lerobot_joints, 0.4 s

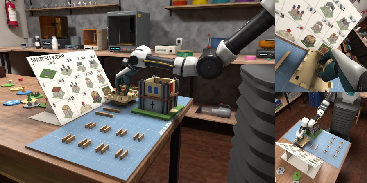R joints 38 13 61 1 -61 17, 634 -382 67, 0 0 -100, 93 -36 0, 20, tips 15 28 124, 24 63 126, 6 63 125, -9 40 62, -21 40 56. Torso joints 347. Base. Camera 298 583 357, 25 -93 -27, -97 -26 0
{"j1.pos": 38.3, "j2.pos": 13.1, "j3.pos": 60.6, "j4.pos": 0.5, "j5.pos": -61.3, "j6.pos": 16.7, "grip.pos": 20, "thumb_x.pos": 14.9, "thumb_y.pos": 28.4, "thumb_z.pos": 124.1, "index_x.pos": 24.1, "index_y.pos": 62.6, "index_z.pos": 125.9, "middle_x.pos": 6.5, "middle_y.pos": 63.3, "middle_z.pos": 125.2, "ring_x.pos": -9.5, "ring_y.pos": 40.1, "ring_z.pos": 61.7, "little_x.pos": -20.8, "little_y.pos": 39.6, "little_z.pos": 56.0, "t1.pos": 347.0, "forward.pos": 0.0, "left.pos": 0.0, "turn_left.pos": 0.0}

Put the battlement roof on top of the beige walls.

{"j1.pos": 38.1, "j2.pos": 15.4, "j3.pos": 79.2, "j4.pos": 3.7, "j5.pos": -79.4, "j6.pos": 15.0, "grip.pos": 5, "thumb_x.pos": 18.1, "thumb_y.pos": 54.6, "thumb_z.pos": 114.6, "index_x.pos": 21.5, "index_y.pos": 47.1, "index_z.pos": 120.8, "middle_x.pos": 6.0, "middle_y.pos": 51.8, "middle_z.pos": 120.8, "ring_x.pos": -9.5, "ring_y.pos": 40.1, "ring_z.pos": 58.4, "little_x.pos": -21.0, "little_y.pos": 40.1, "little_z.pos": 53.7, "t1.pos": 347.2, "forward.pos": 0.0, "left.pos": 0.2, "turn_left.pos": 0.0}
